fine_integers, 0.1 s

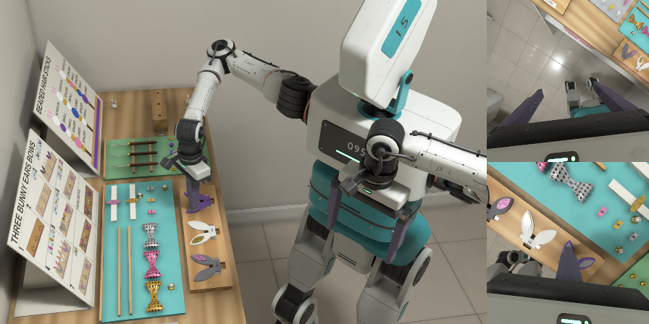R 264 -415 38, 2 6 -100, -24 -97 -7, 0. L 347 136 358, 0 0 -100, 0 -100 0, 128. Base. Camera 1140 437 1235, -60 -47 -65, -64 77 4
26424,-41523,3789,-30545,3726,-152,0,34698,13610,35823,31413,-10,-6,12800,0,0,0

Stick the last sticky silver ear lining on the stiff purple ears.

26421,-41525,3517,-30566,3728,-128,0,34700,13609,35822,31413,-9,-6,12800,7,3,2
